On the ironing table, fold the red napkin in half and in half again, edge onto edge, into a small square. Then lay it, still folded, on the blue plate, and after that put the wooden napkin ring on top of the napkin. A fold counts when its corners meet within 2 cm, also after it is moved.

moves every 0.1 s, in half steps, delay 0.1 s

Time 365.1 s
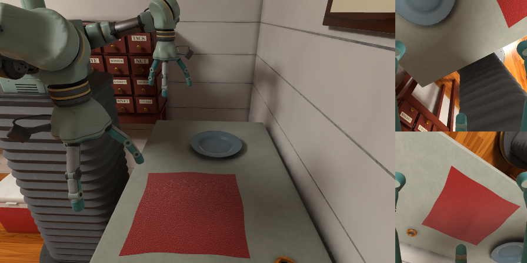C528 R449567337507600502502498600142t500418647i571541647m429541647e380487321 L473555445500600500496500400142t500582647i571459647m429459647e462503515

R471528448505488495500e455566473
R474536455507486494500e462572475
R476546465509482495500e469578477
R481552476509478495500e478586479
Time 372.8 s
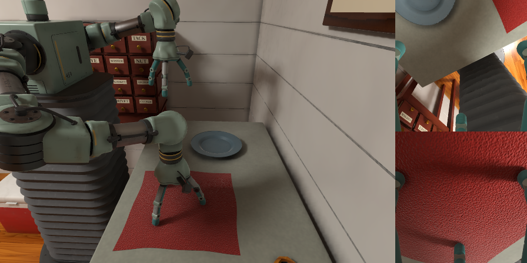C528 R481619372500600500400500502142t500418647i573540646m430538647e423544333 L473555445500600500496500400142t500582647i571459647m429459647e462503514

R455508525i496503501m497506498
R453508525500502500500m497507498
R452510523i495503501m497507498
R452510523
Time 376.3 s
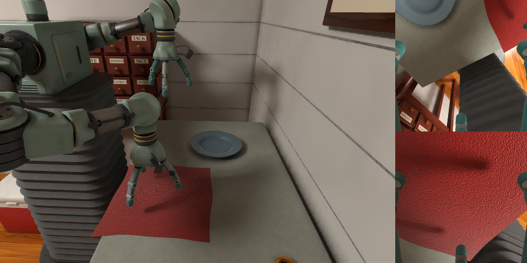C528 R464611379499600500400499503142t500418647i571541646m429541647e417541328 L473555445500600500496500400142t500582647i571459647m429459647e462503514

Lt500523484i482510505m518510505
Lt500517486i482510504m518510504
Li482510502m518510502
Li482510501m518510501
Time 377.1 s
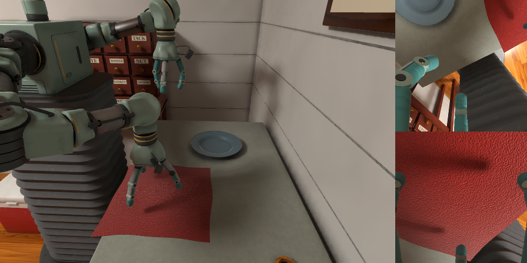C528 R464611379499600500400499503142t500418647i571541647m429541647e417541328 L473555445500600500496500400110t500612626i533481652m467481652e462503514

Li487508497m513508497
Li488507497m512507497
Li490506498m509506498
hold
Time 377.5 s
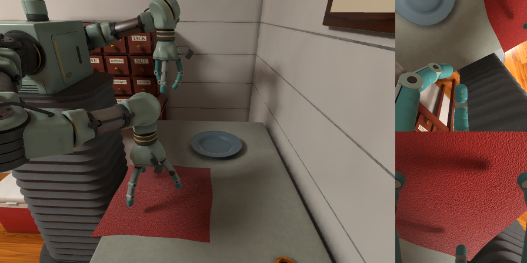C528 R464611379499600500400499503142t500418647i571541647m429541647e417541328 L473555445500600500496500400084t500612626i516490648m484491648e462503514

Li497502499m503502499
hold
L495496503
hold
hold
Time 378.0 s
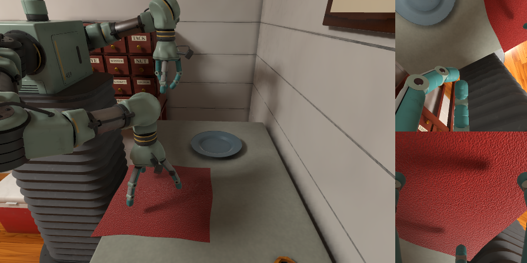C528 R464611379499600500400499503142t500418647i571541647m429541647e417541328 L473555445500600500496500400074t500612626i510494646m489494647e462503514

hold
Rt500494497i498499500m502499500
Rt500481489i493495502m508495502
Rt500477485i482490505m518490505
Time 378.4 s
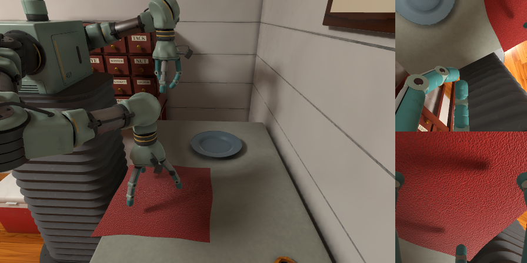C528 R464611379499600500400499503142t500415645i570541647m430540647e417541328 L472555445500600500496500400074t500612626i510494646m490494647e462503515

Rt500478484i482490505m518490505
Rt500486488i482490503m518490503
Ri482489502m518490502
Ri482489500m518489500
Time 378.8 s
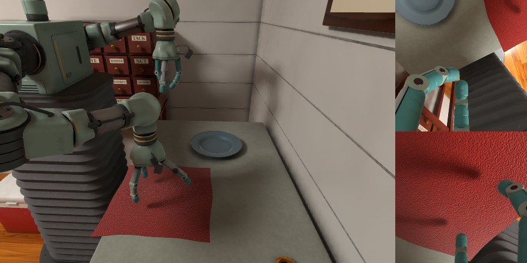C528 R464611379499600500400499503134t500390628i550529652m451529652e417541328 L473555445500600500496500400074t500612626i510494646m490494647e462503515

Ri482489499m518490499
Ri482490498m517490498
Ri484491497m516491497
Ri486492497m514492497
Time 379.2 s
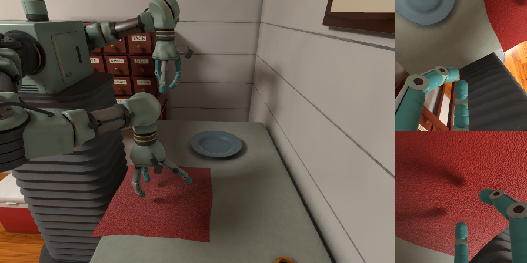C528 R464611379499600500400499503103t500388626i528516651m472517651e417541328 L473555445500600500496500400074t500612626i510494646m490494647e462503515

R499496502i487492497m513492497
Ri488493497m512493497
hold
hold
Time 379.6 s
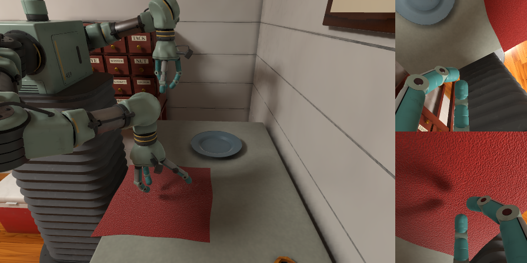C528 R464611379499600500400499503079t500388626i513507647m487508647e417541328 L473555445500600500496500400074t500612626i510494646m490494647e462503515

R491498496 L486508493500488500500
R481498491499500498500 L473522483500474500500
R470498481 L456538466500456500500
R463496477501500496500 L444552455500442500500
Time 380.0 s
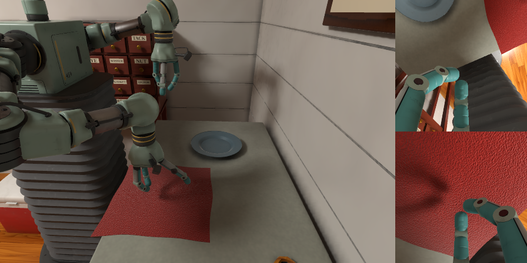C528 R462611378500600500400500503074t500388626i510506647m490506646e416541327 L470557443500600500505500400074t500612626i510494646m490494647e462504513

R455496471501500496500 L435560445499432498500
R448498466500502494500 L431566444499428498500
R442498462 L429566443500426500500
R438498461498502494500 L429566443498424501500e498584430
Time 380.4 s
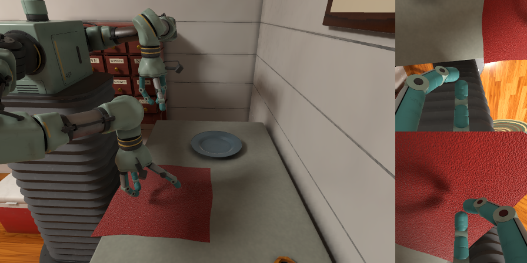C528 R455611373503600500400503503074t500388626i510506646m490506646e408540323 L460567434500600500541500409074t500612626i510494646m490494647e463513505

R437498459498500494500 L428566441498424501500
R437498459500500494500 L430566440500424500500
R435498457501500496500 L431566442500424500500
R437496457501500496500 L434564445500424500500
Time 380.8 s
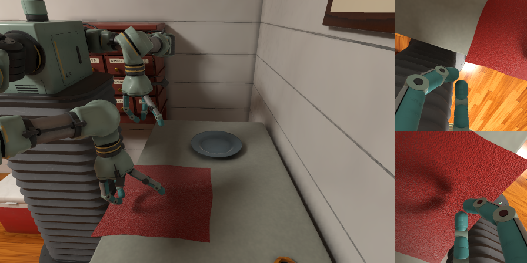C528 R445611366506600500400506504074t500388626i510506646m490506646e396537317 L449579424500600500576500435074t500612626i510494646m490494647e462527494

R437498457498500494500 L442556453499426498500
R437500459498502494500 L452552461499428498500
R440512462498502494500 L454566461498442494500e474552451
R448526466 L454588459497456490500e472546450
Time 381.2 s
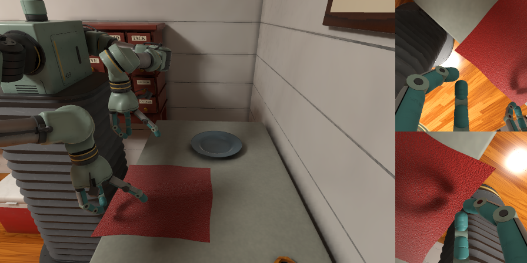C528 R435611358509600500401509504074t500388626i510506646m490506646e382533313 L440589416500600500596500472074t500612626i510494646m490494647e459538484

R463544477 L456610458496466485500e470542448
R478554487 L465620464495470483500e469546454
R491554496 L477624475496478486500e468560467
R496548501 L486620487e469574484
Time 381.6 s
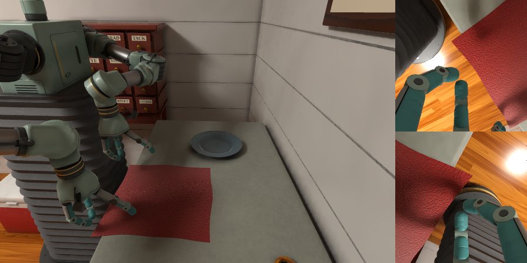C528 R429619354510599499401510504074t500388626i510506646m490506646e375531312 L433607409509600500599491493074t500612626i510494646m490494647e454546475

R499538502 L493602496
R497528503 L496578501
R497516503 L497546503
hold
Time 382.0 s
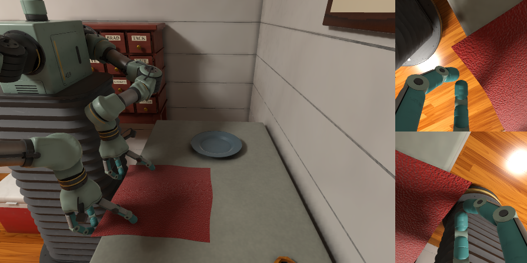C528 R429625354510599499401510504074t500388626i510506646m490506646e377534313 L432624407511599499599489496074t500612626i510494646m490494647e449557474

R499500502
hold
L499498502
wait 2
R513496501 L513496501
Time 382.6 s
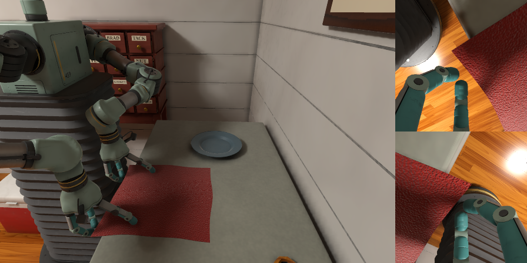C528 R429626354510599499401510504074t500388626i510506646m490506646e377534313 L432626407511599499599489496074t500612626i510494646m490494647e449559474

R525494502501500498500 L525494500
R535490501 L535488499
R537486500 L535482501
R533476499 L529472500500500500500
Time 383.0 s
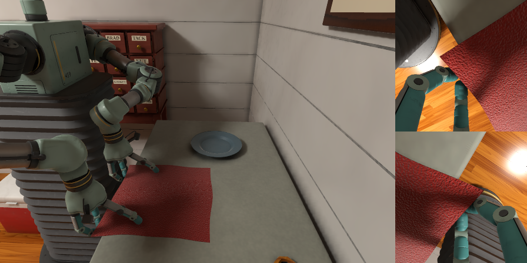C528 R433626354511599500401511505074t500388626i510506646m490506646e379535313 L436625407510599499599489496074t500612626i510494646m490494647e449558474

R527468501 L523466500
R521462501 L519462501
R517460502 L521462501
R521462501500498500500 L525466502
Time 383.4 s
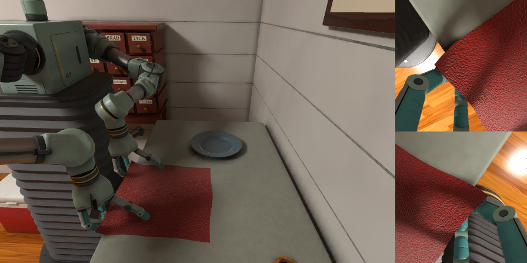C528 R438621354511599500401511505074t500388626i510506647m490506646e381535313 L441620407510599499599490496075t500612626i510493647m490493647e451554475

R523468502i500499500 L529472500
R521478503i500497500m500497500 L525482501i499506499m501506499
R511488503m500498500 Li499502500m501502500
Ri500499500
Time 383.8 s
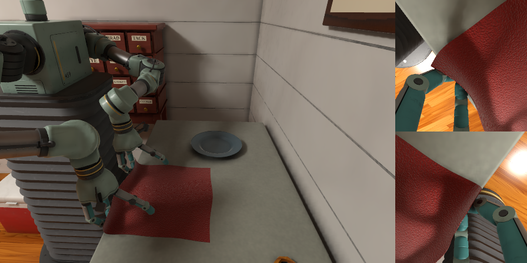C528 R442616354511599500401511504074t500388626i510505647m490505647e382534314 L445616407510599499599490496074t500612626i510495646m490495646e453551476

Ri500501500m500501500 Li500499500m500499500
Li500499500m500499500
hold
L499498502
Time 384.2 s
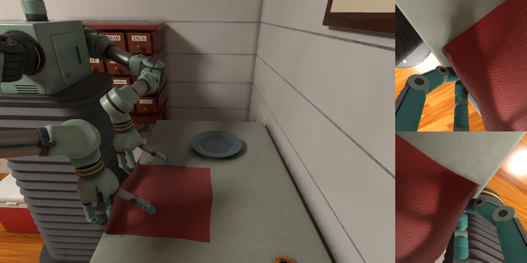C528 R442616354511599500401511504074t500388626i510506647m490506647e383534314 L445616407510599499599490496073t500612626i510495647m490495647e453550476

hold
L501498502
L501498502
hold
hold
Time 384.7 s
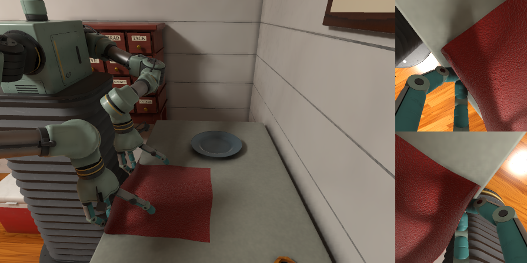C528 R442616354511599500401511504074t500388626i510506647m490506647e383534314 L445616407510599499599490496073t500612626i510494647m490494647e453550476

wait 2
Lt500496504
Lt500484513
Lt500478516
Lt500478514
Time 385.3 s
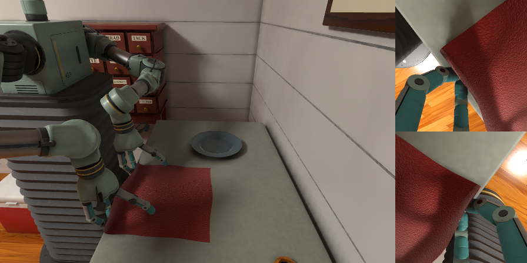C528 R442616354511599500401511504074t500388626i510506647m490506647e382534314 L445616407510599499599490496067t500602634i510494647m490494647e453550476

Lt500476512
Lt500474509
Lt500471507
Lt500470504
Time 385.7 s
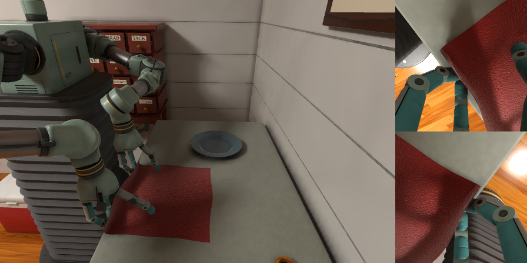C528 R442616354511599500401511504074t500388626i510506647m490506647e382534314 L445616407510599499599490496046t500571650i510494647m490494647e453550476

Lt500470501
Lt500470498
Lt500471495
Lt500478495
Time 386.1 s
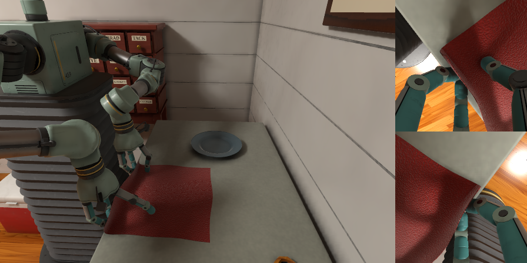C528 R442616354511599500401511504074t500388626i510506647m490506647e382534314 L445616407510599499599490496021t500533651i510494647m490494647e453550476

hold
hold
Rt500509508
Rt500521516
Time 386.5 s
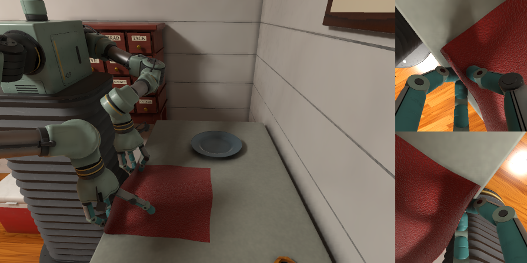C528 R442616354511599500401511504074t500388626i510506647m490506647e382534314 L445616407510599499599490496010t500516647i510494647m490494647e453550476

Rt500522516
Rt500525513
Rt500528511
Rt500530509
